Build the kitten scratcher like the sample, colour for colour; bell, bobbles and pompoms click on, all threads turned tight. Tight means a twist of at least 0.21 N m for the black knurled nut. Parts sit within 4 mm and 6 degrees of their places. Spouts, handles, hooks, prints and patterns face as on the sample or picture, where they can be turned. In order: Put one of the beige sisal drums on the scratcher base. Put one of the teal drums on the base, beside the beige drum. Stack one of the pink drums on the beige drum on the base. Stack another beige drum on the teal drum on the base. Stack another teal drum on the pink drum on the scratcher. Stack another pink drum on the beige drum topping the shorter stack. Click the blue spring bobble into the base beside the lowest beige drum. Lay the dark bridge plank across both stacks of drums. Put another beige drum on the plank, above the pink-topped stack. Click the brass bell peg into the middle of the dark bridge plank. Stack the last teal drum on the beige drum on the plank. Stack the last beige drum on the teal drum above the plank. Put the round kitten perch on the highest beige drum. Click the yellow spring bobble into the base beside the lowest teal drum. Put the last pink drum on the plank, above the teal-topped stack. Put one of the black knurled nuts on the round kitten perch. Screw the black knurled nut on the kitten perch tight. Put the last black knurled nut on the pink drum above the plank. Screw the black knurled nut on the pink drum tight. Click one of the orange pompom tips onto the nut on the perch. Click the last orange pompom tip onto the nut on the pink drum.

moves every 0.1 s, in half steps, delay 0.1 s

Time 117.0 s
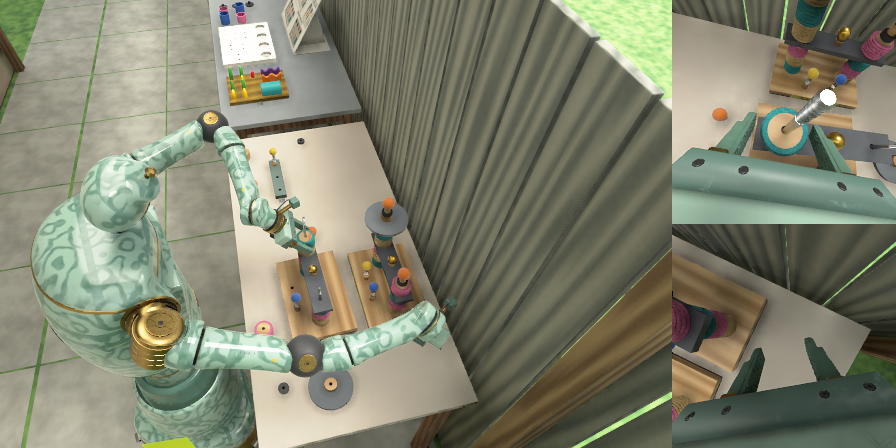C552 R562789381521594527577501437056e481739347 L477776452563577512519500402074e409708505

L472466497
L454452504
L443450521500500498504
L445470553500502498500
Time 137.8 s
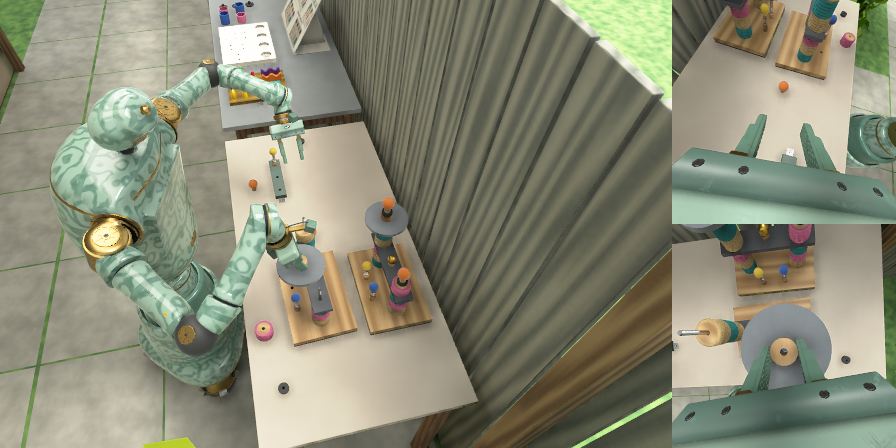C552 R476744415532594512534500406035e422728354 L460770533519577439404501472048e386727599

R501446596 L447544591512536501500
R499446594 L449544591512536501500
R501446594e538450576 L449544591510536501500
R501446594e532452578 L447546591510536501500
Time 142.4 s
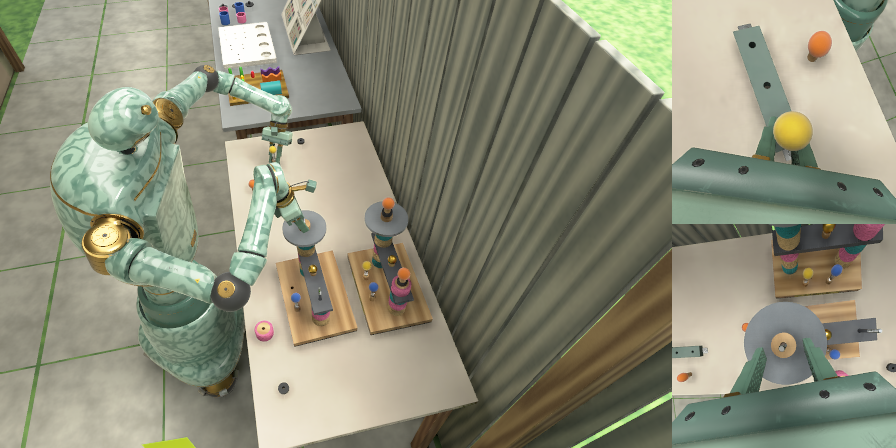C552 R474749450532594513535501406052e437727380 L435814578483586453405499532018e380732600

R451492447502480494500 L509462441500482500500
R446524433504474494500 L515478413500472500500
R448552429506472494500 L516490393498466500500
R456562432508470492500e422594422 L518494389498464500500
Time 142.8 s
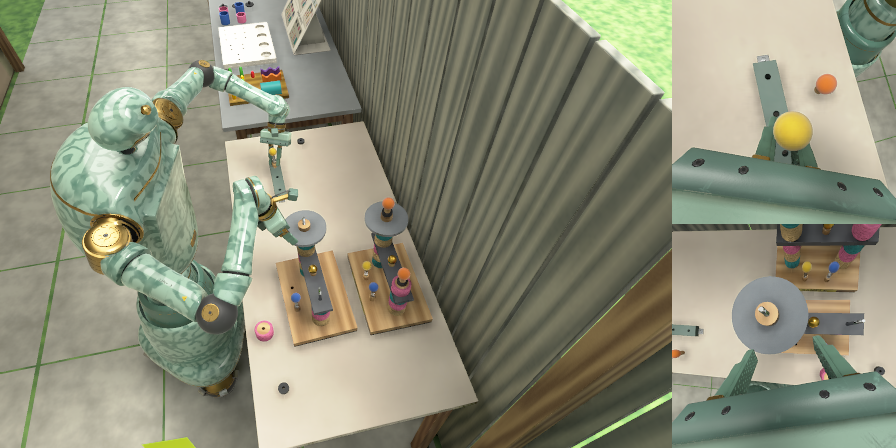C552 R464750439535592520549501413078e431729367 L437807565491587451402499517018e378728601

R465574436510468491500e406604431 L520496385498462498500
R471578439510468491500e395594438 L520496385500462498500
R471582441510468491500e383578442 L520496385500462500500
R471580441510468491500e379560448 L520496387498462500500e535526484
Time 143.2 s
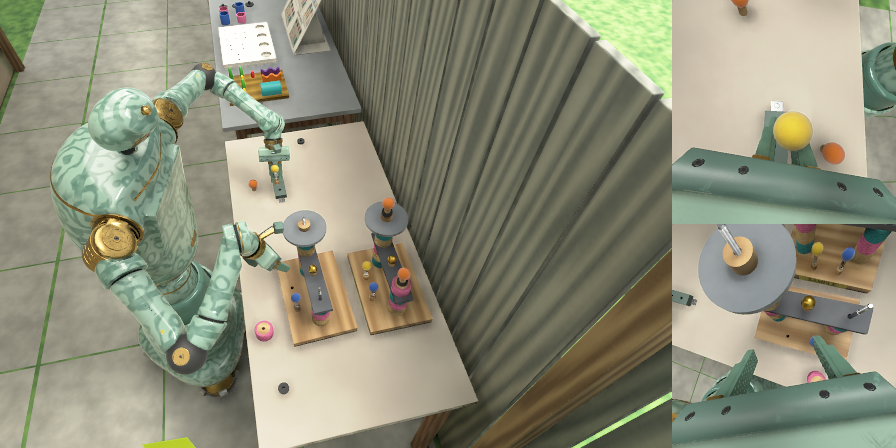C552 R457765425534588534568502426078e412749351 L441807540504587451400500490018e380731600

R471580441510468491500 L518496389498462500500
R471582441510468491500 L518496389500464500500
R469582442510468491500 L518496389500464500500
R469582442510468491500e399508477 L516496387500462500500
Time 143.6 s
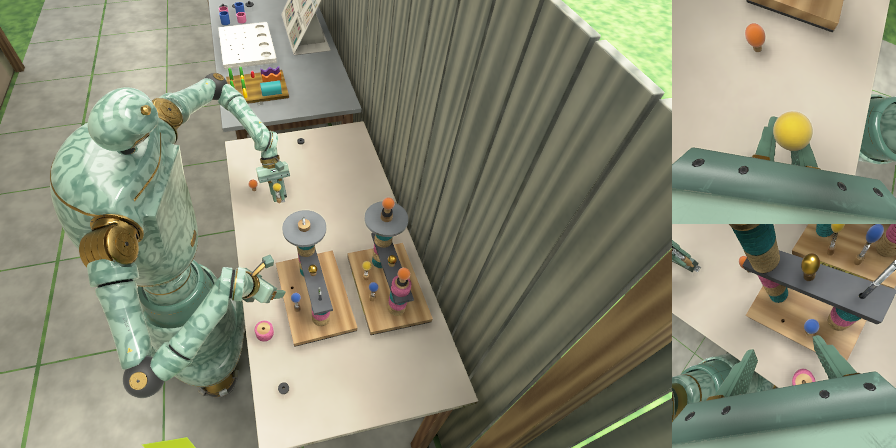C552 R452782413530583547583502444078e387758341 L446806517517587453406499465018e389738596

R471578443510470491500e415508489 L516496387500462498500
R473570447508472492500e434510498 L516496391500464498500
R478554461506478494500e456506500 L516496389500464500500
R485534477504486496500 L514496389500464500500
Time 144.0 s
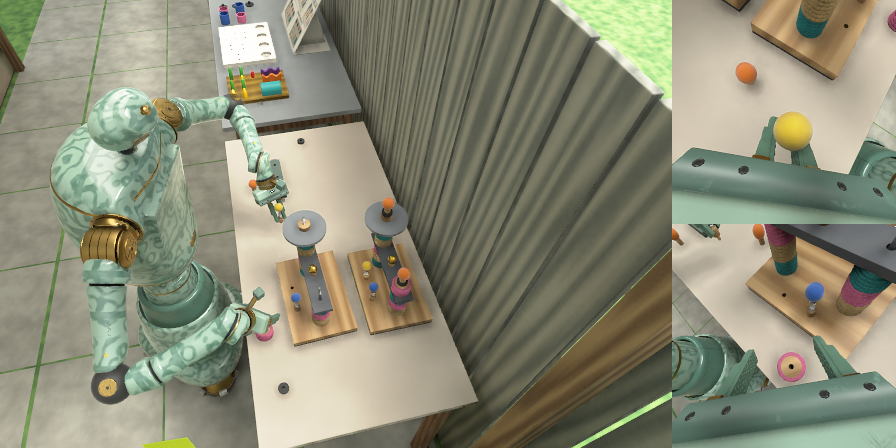C552 R446798401524578558593500463078e369759338 L449806493529587459419500442018e403751584

R493516488 L516496391500466500500
L518498391498466500500
L522498393498466500500
L522498393500466500500
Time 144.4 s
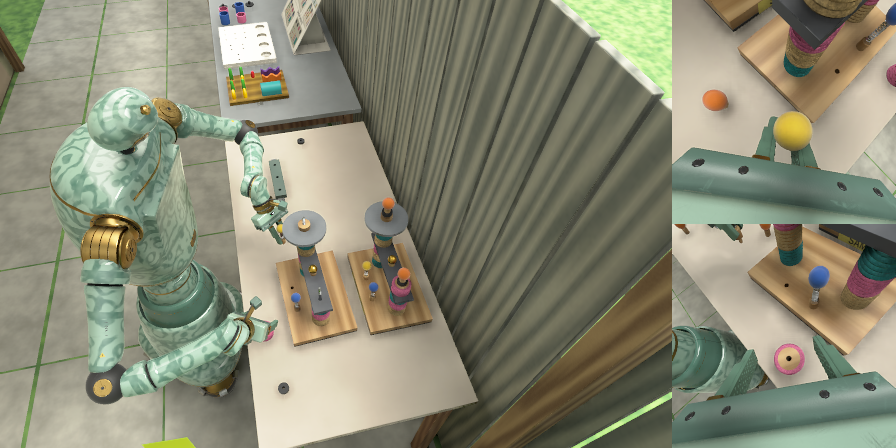C552 R445801399522577560594499466078e366760338 L453805471537587467435499424018e416762562

L524496391500466500500
L526496390500468500500
L526496392498468500500
L525498399498470498500
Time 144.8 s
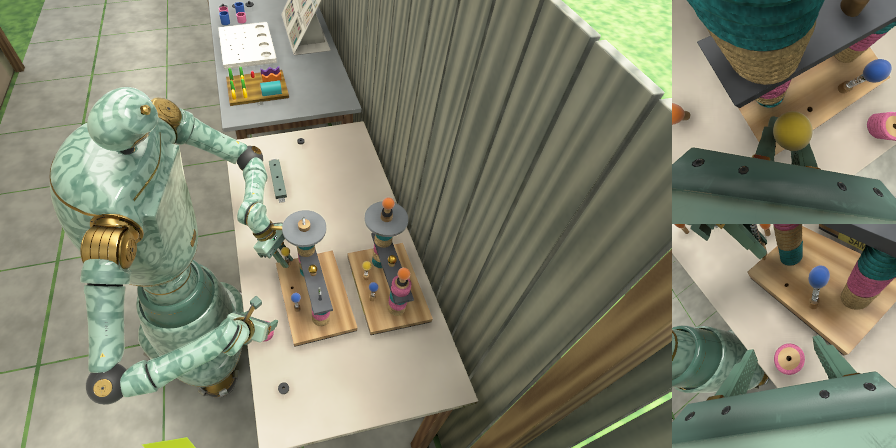C552 R445801399522577560594499466078e366760338 L459805448544587478455500411018e423768534

L516510429500478498500
L508520464500488500500
L503516490
hold
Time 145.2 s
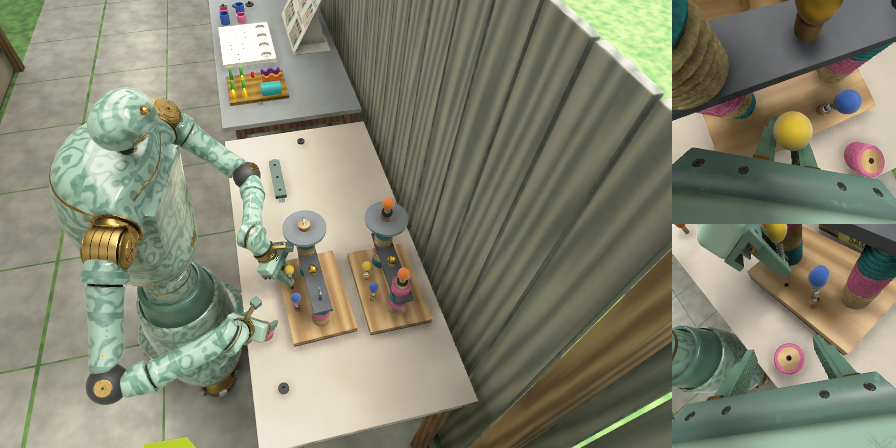C552 R445801399522577560594499466078e366760338 L463807435547587484468500405018e423767514

L500502502
hold
L500502502
L498514502e502500506
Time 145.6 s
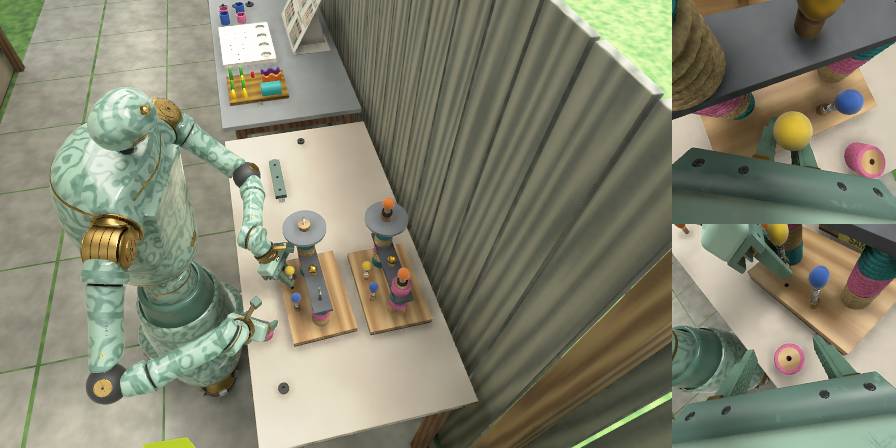C552 R445801399522577560594499466078e366760338 L463808435547587484467500405018e423768514

L498526504
L500528502
L500520500
L498514500
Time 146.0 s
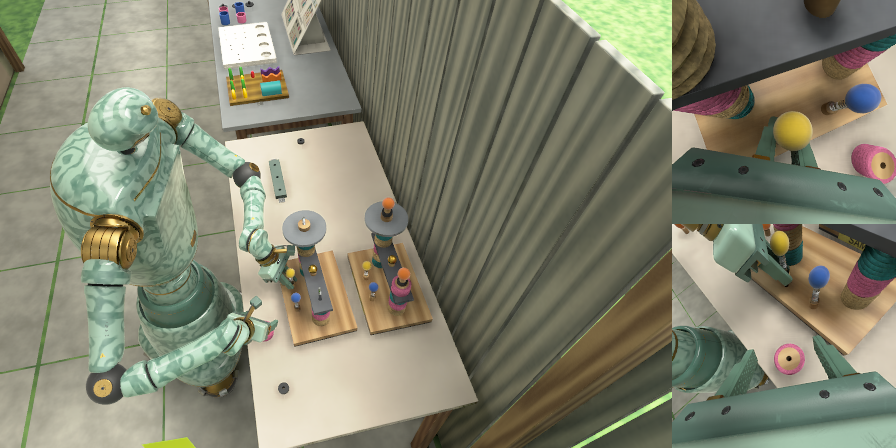C552 R445801399522577560594499466078e366760338 L463812435547587484468500405018e423768515

L498508500
hold
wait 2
L498502500
L500504500
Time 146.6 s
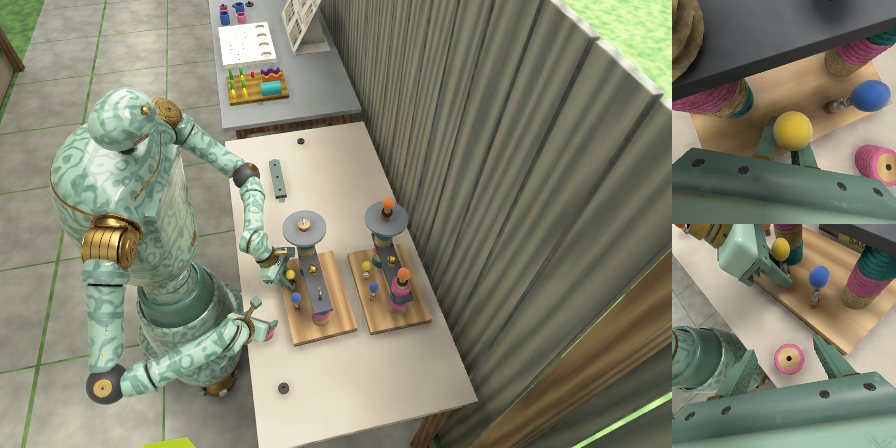C552 R445801399522577560594499466078e366760338 L463814435547587484467500405018e422769515

L500508500
L500512500
L498514502
L498518502
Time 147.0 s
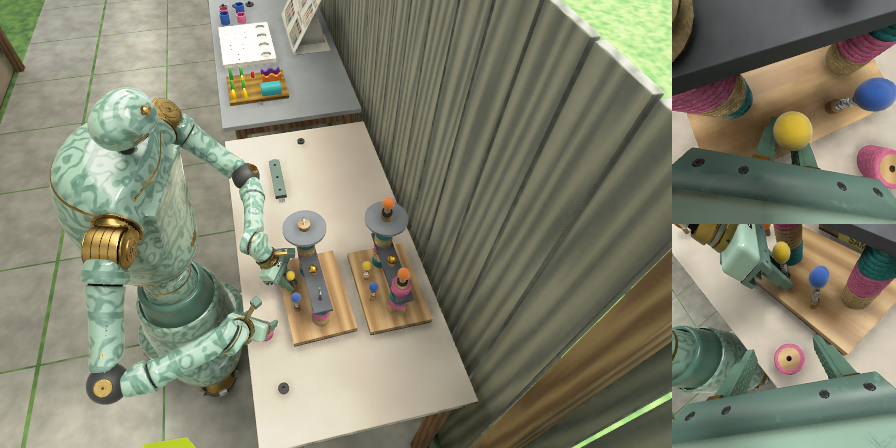C552 R445801399522577560594499466078e366760338 L463815435547587484467500405018e422769515

L498524502
L498530502
L500530502
L500532502
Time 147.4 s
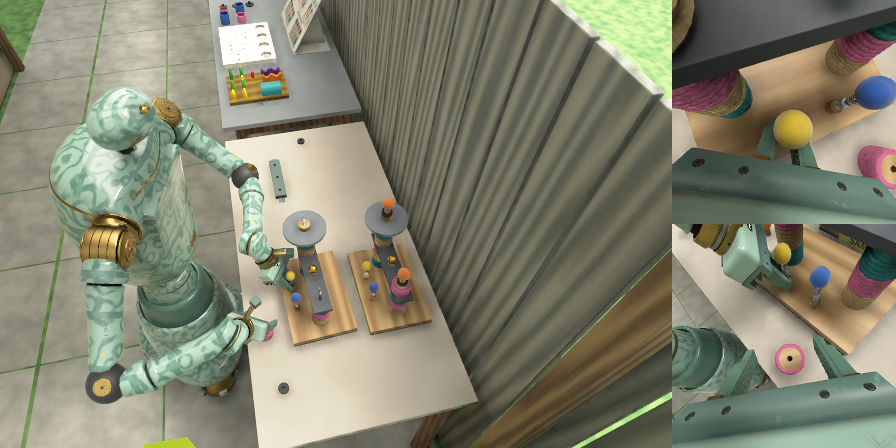C552 R444801399522577560594499466078e366760338 L463816435548586483467500405018e421770515

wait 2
L500528502
L500524502
L500516502
L500508502
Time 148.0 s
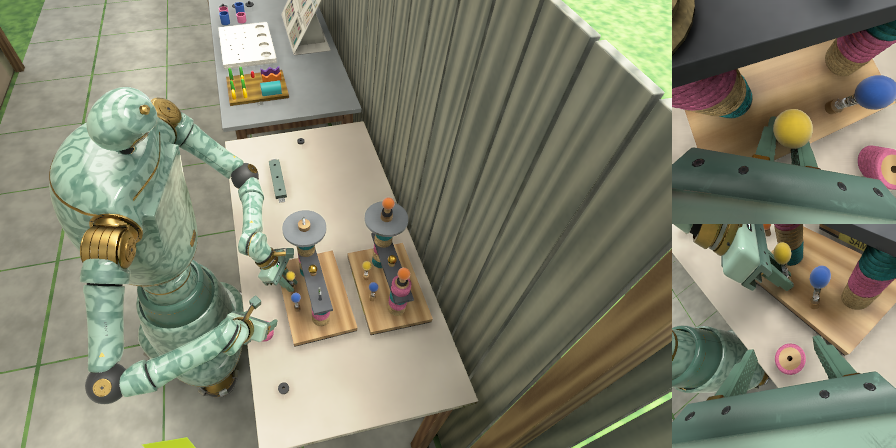C552 R444801399522577560594499466078e366760338 L463816435549586483467500405018e421770515

L500502502
L500498502
hold
hold
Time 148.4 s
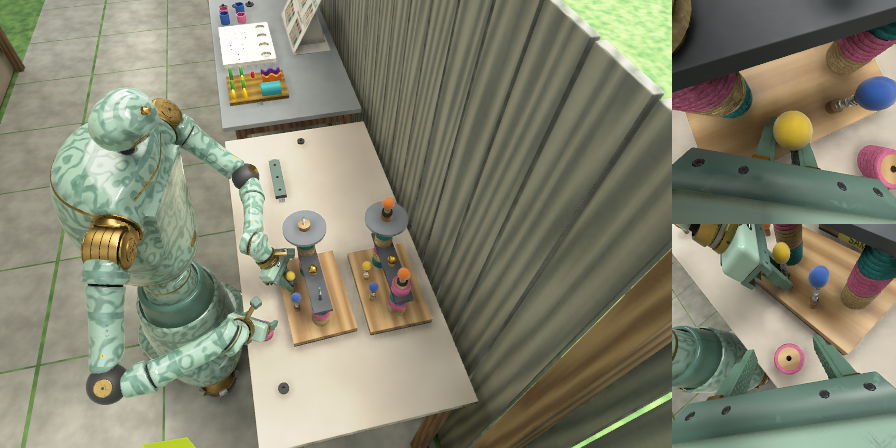C552 R445801399522577560594499466078e366760338 L463816435547587483467500405018e422770515

R500532504500498500500 L500498502500500500526
R500564506
R500578504
R500574500
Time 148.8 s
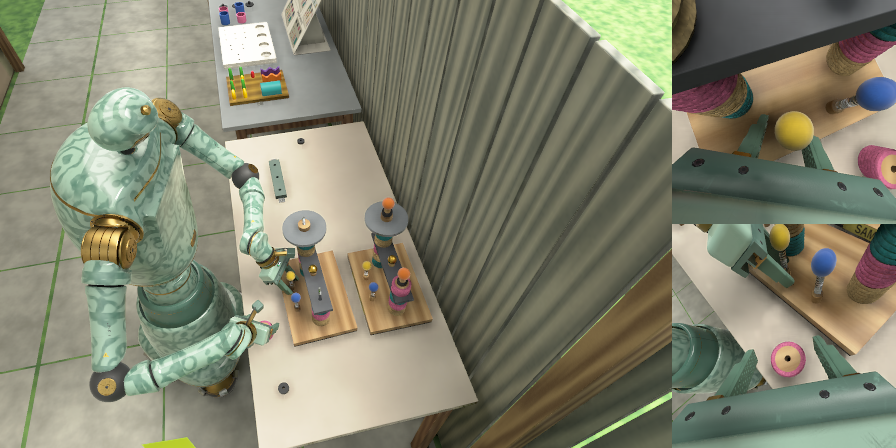C552 R445810399521577560595499468078e365764341 L463816435547587483467500405044e422770515

R500554500
R498534500
R498516500
hold
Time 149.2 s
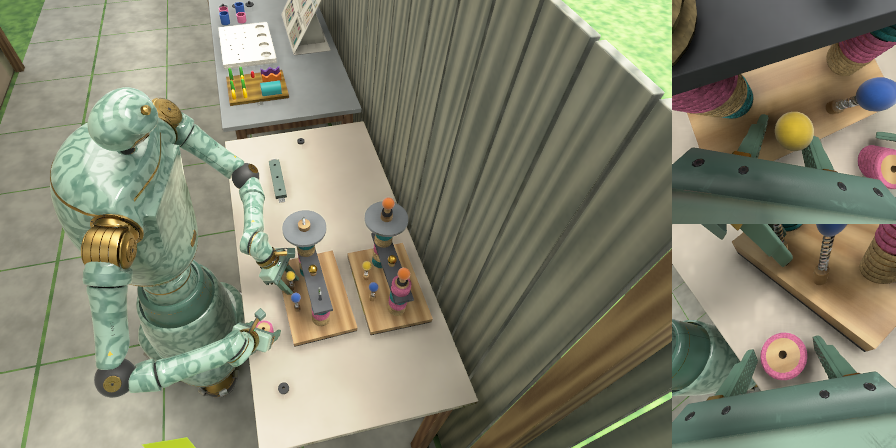C552 R445820399521577560595500467078e364769345 L463816435547587484467500405044e422770515

hold
R500498500500500500464
hold
hold
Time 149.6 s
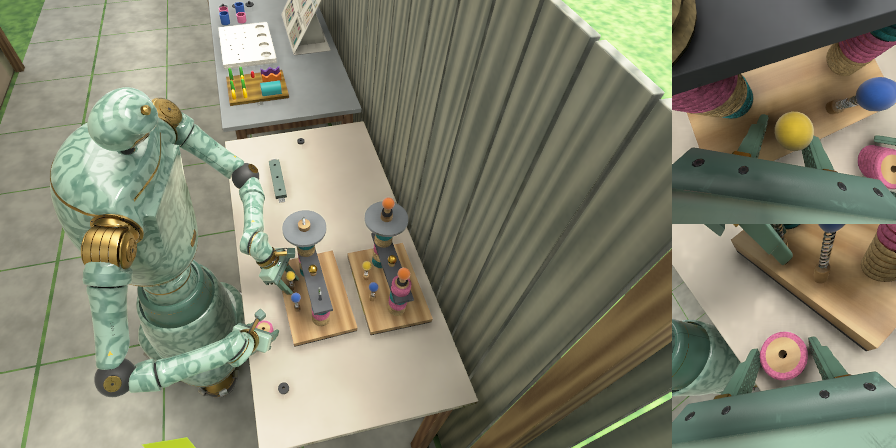C552 R445820399521577560595500467055e364770345 L463816435547587484467500405044e422770515

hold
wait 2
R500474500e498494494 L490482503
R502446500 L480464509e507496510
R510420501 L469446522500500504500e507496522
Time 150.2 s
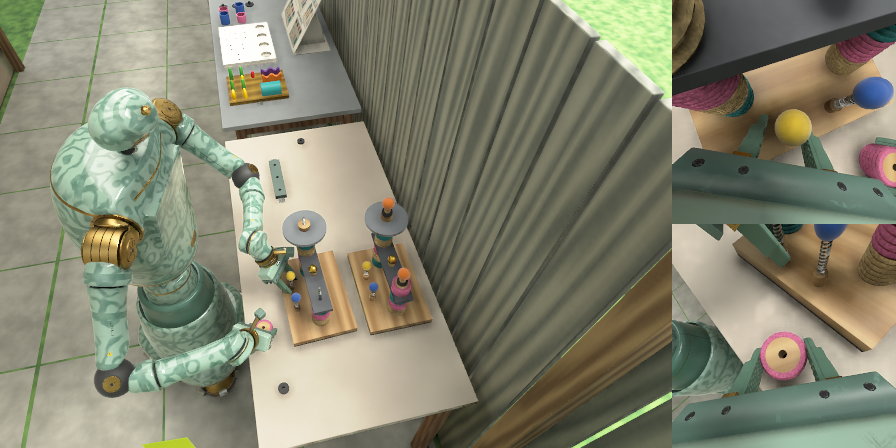C552 R445817399521577560594499467054e364769345 L462813435547587483467500405044e422770515

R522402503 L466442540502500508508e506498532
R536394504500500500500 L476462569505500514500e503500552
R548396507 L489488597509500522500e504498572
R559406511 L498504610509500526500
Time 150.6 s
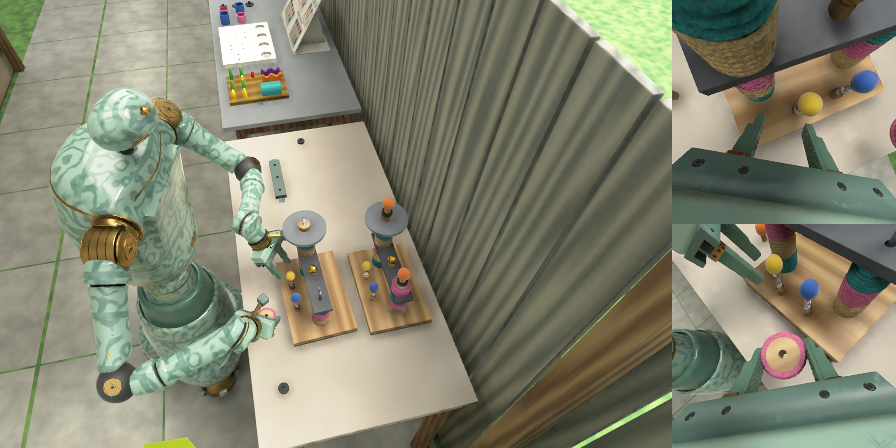C552 R451796400522577560594499467053e371761339 L456804446541590485467499406052e423769522

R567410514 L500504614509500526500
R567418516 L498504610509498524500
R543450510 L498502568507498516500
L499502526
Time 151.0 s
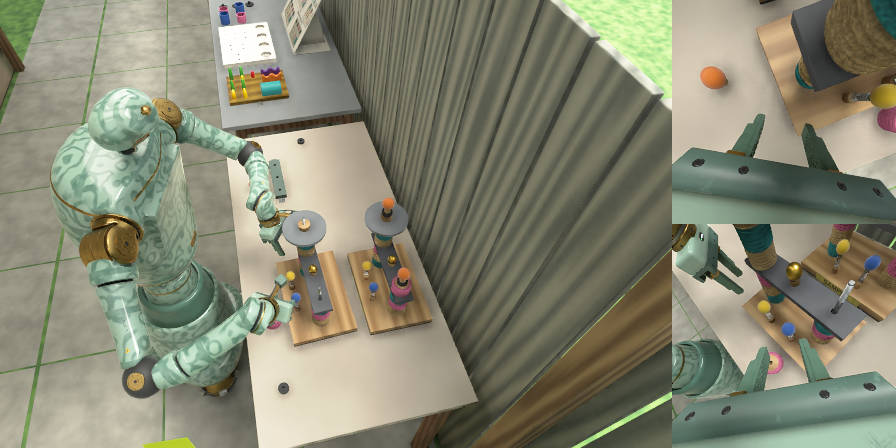C552 R464779403522577560594500467042e387756340 L456805468525596491468499405052e422767540

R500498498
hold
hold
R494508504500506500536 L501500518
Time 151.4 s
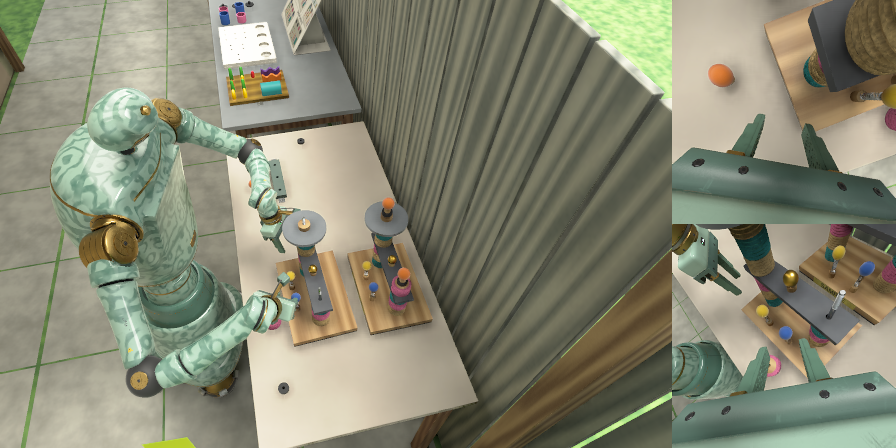C552 R465778403522577560594499467042e389756341 L455805469524597491468500405052e422767542

R486520505500514500500 L500500540500500502500
R476538509500526500500 L500500572500500504500
R469552514500534500500 L501502596502500504500
R463558516500538500500 L504502610502500506500
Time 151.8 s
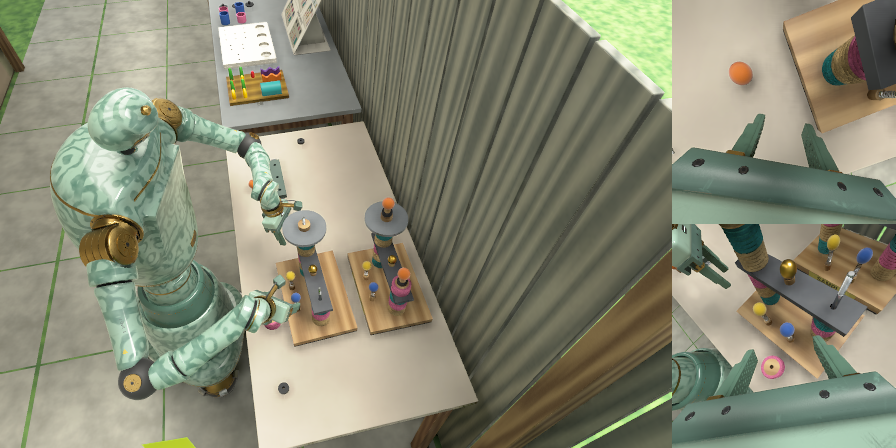C552 R461784404529577557589500455078e385757340 L456805480522597492468499405052e420766549

R463558516500540500500e438530507 L504502612502500506500
R463558514500538500500e441536515 L504502614502500506500
R467552514498534500500 L504502612502500506500
R474540509498526500500 L504502612502500506500
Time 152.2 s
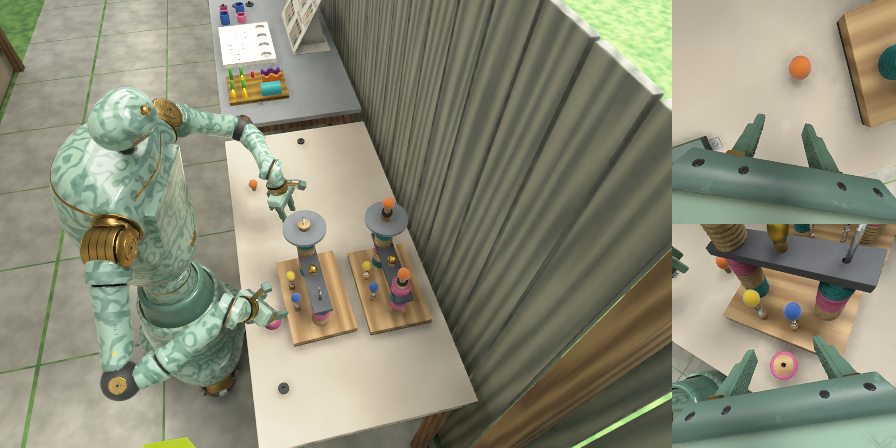C552 R454796407544577547573500432078e372763341 L456806503519598493468499405052e412762568

R484526507500518500500 L504502614504500506500
R492512502 L504502612e449472559
R496504500500502500500 L504502612502500504500
L502504614502500506500
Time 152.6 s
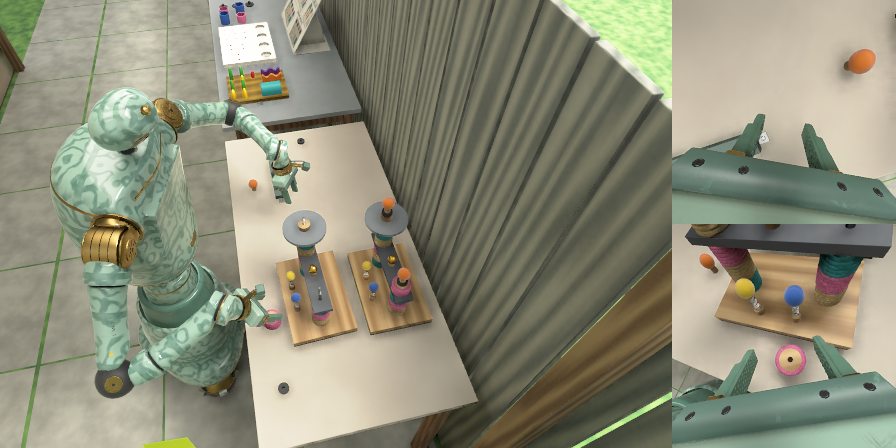C552 R451801408549577542565499424078e366768344 L457806527515599494468500405052e402755582

L504502614502500506500
L504502612502500506500
L504502612502500506500
L504502612502500506500
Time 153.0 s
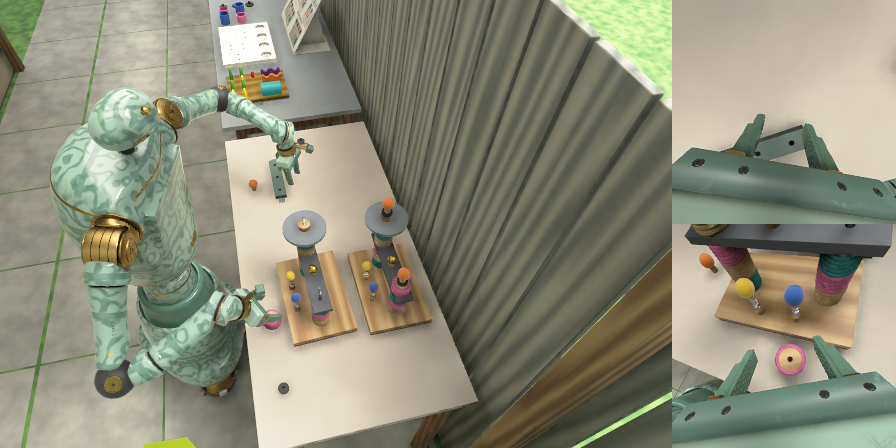C552 R451801408549577541565499424078e365768344 L457807551511599495467499405052e392748591

L504502612502500506500
L502502610504500504500
L504500612504500504500
L502500612502498506500
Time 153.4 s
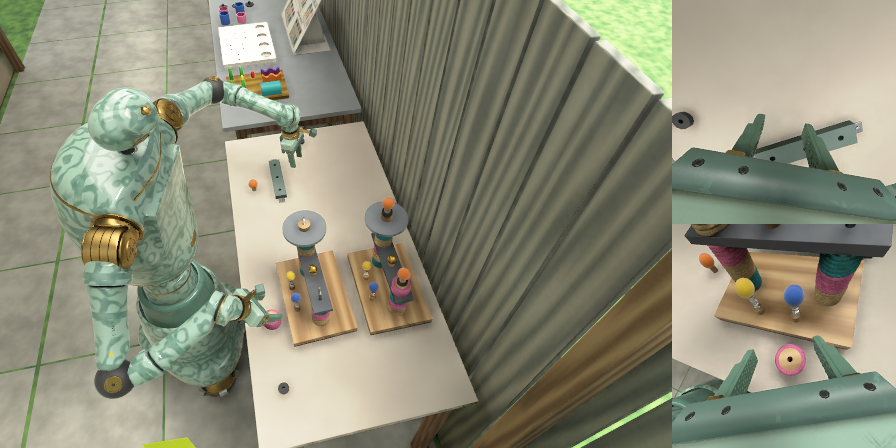C552 R451801408549577541566499424078e365768344 L458807574507600497467500406052e386741596

L504502612502498506500
L504502612504500504500
L504502612504500504500
L504500606502500506500
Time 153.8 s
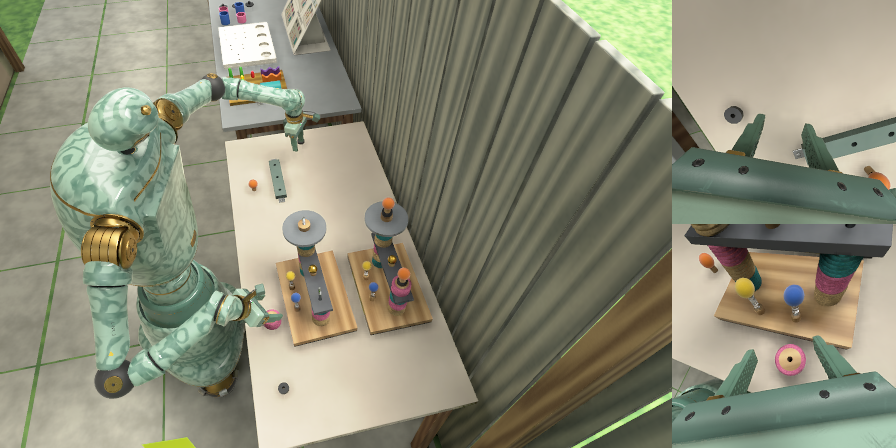C552 R451801408549577541566499424078e365768344 L459808598503600498468499405052e386739597

L503500598
L502502572504500504500
L500502546
L501500522
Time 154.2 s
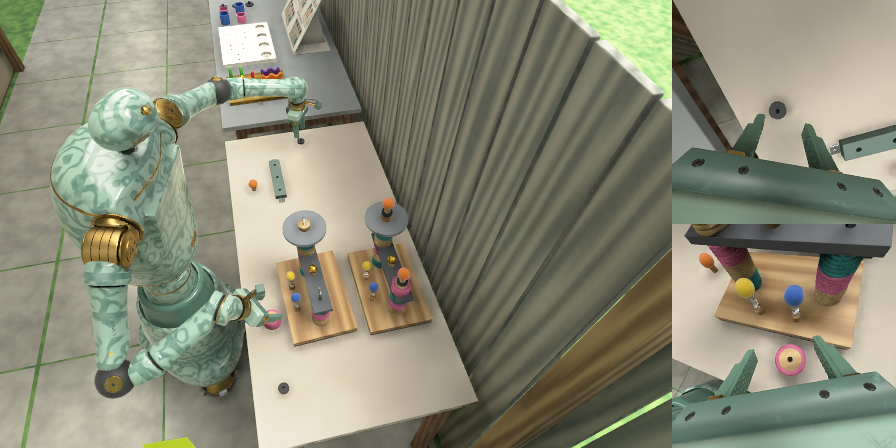C552 R451801408549577541565499424078e365768344 L459808616500600499468499405052e391741594

hold
hold
hold
hold
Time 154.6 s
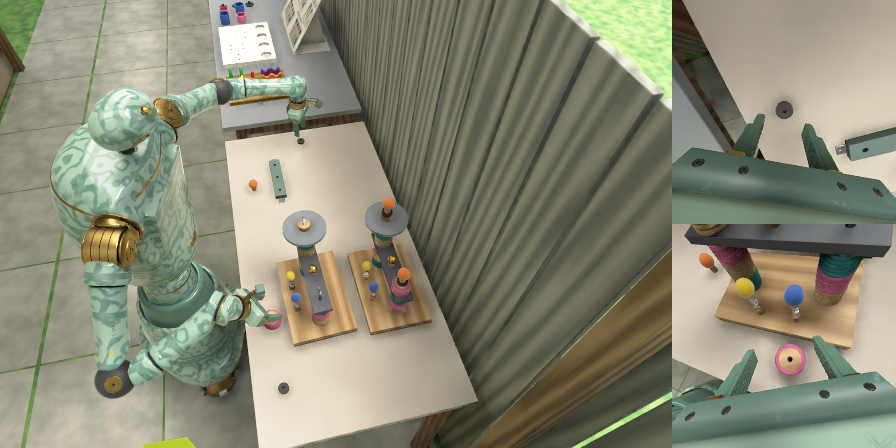C552 R451801408549577541566499424078e365768344 L459808618500600500468500405052e392741594

hold
hold
L502498500
hold
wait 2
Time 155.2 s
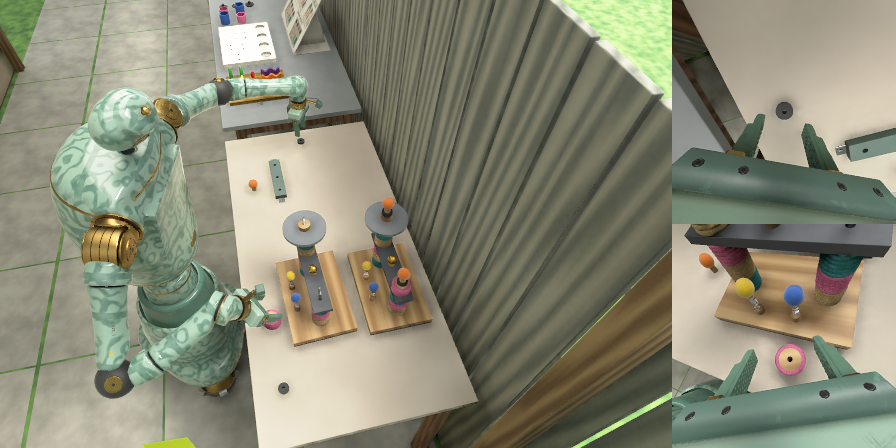C552 R451801408549577541565499424078e365768344 L459808618500600500468500405052e392742594

R500530498500502498500
R500562498
R498578498
R498574498
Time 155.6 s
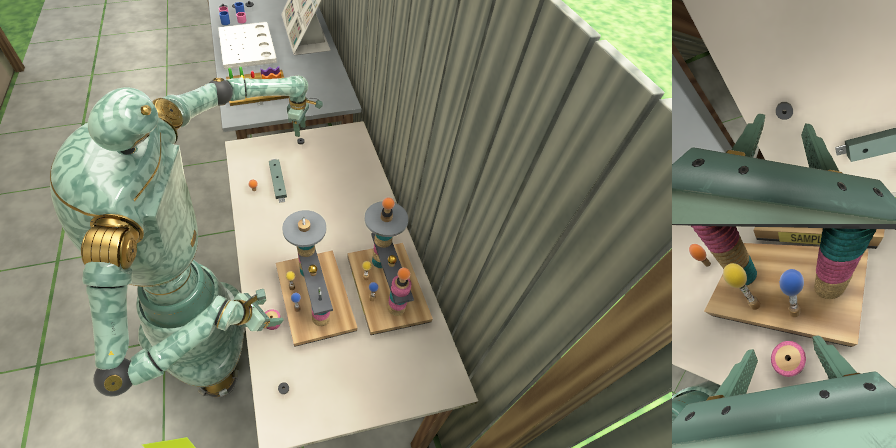C552 R451810408549577541565499424078e363770346 L459808618500600500468500405052e392742594

R498556500
R500532500
R500514500
hold
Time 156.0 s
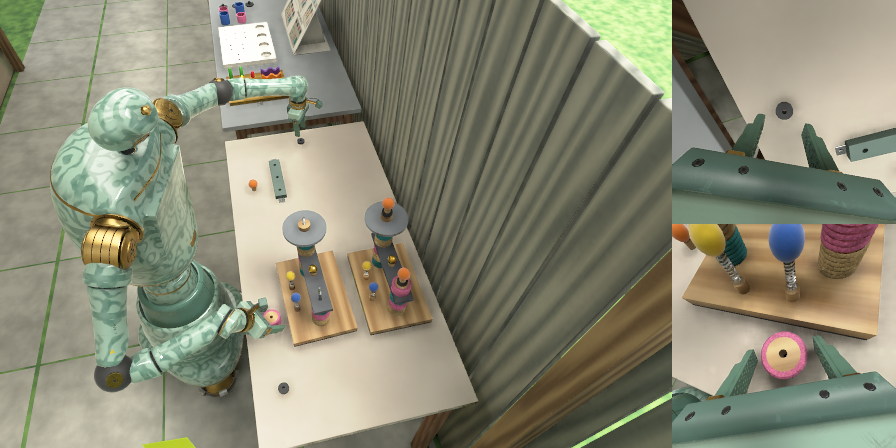C552 R451820408549577541565499424078e361774350 L459808618500600500468500405052e392742594

hold
R498498500500500500464
hold
hold
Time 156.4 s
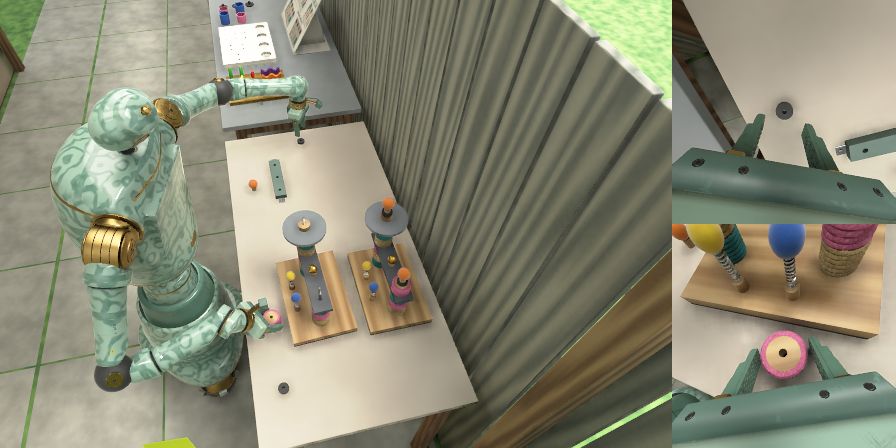C552 R451820408549577541565499424055e361774350 L459808618500600500468500405052e392742594

hold
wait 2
R500476498e502498498
R502450498
R508422496
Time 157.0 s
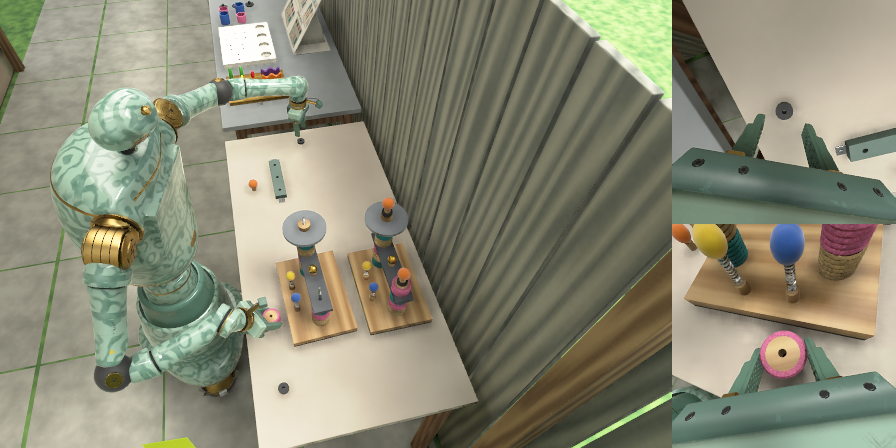C552 R451817408550577541565499424055e360774350 L459808618500600500468500405052e392742594

R516404495
R528396491
R537398488
R550402491e569470488
